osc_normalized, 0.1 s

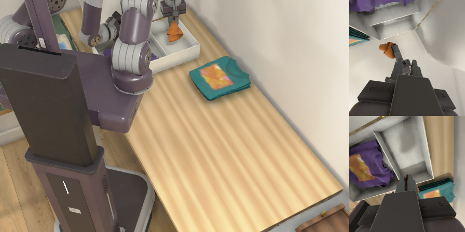R 540 -199 150, 0 -1 -100, 52 -86 0, 9. L 450 -69 206, 80 -53 -27, 59 65 48, 25. Base. Camera -839 -555 1313, 61 16 -78, 25 -97 0

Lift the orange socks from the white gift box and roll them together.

[0.000, 0.000, 0.000, 0.000, 0.000, 0.000, 0.91, -0.051, 0.005, 0.029, -0.156, -0.013, 0.000, 0.47, 0.000, 0.000, 0.000]
